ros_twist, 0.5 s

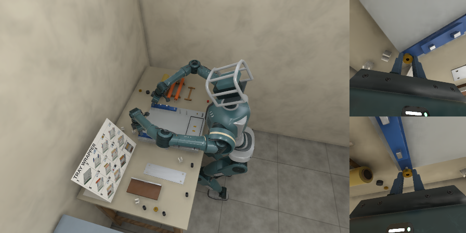R 589 -134 80, 43 0 -90, 0 100 0, 24. L 590 144 71, 0 0 -100, -71 70 0, 24. Base. Camera 66 904 1334, 20 -59 -78, -96 -27 -5

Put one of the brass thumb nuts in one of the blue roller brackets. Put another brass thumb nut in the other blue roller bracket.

right_twist: {linear: {x: 0.000, y: 0.000, z: -0.008}, angular: {x: 0.00, y: 0.01, z: 0.00}}
right_gripper: {position: 0.016}
left_twist: {linear: {x: 0.000, y: 0.000, z: 0.000}, angular: {x: 0.00, y: 0.00, z: 0.00}}
left_gripper: {position: 0.015}
cmd_vel: {linear: {x: 0.000, y: 0.000}, angular: {z: 0.000}}
